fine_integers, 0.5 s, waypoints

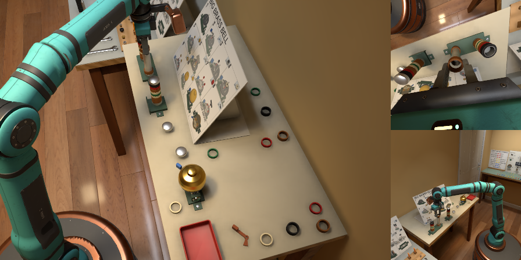R 658 340 142, 0 0 -100, 41 91 0, 33. Camera 266 -535 959, 33 48 -81, 82 -57 0
65824,33979,14216,-6535,-30708,-69,3292

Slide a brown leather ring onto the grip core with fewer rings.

66049,33928,10960,-6548,-30704,-65,0
